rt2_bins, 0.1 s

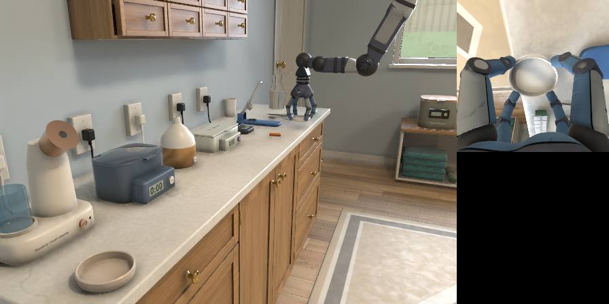R 404 -23 55, 0 0 -100, 66 -75 0, 82, tips 0 -49 146, 49 0 146, 0 49 146, -49 0 146. Base. Camera 4 1623 389, 41 -87 -29, -91 -42 -1

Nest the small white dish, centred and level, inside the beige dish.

0 123 138 134 128 128 135 141 128 128 128 128 128 128 128 128 128 128 128 128 128 128 128
